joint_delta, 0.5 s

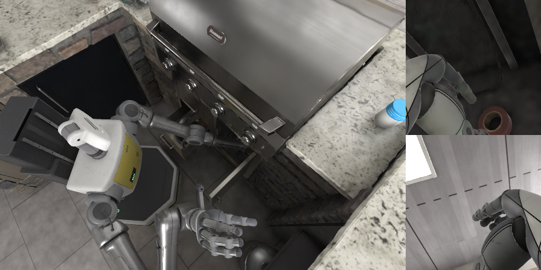R joints 67 61 -20 131 147 73 -92, 593 -244 923, 91 -3 42, -41 -30 86, 104, tips 9 -10 133, 25 112 135, 7 113 135, -11 113 131. L joints 52 6 8 28 25 -34 -22, 852 207 61, 15 -12 -98, -95 24 -18, 26, tips 14 -21 134, 16 -81 135, 7 -47 80, -11 -44 71. Torso joints 264. Camera 523 -249 1395, -6 42 -90, 100 6 -4

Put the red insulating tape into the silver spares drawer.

Rt500500500i500500500r500500500 L505496501489492520517499t500500500i500500500m500500500r500500500
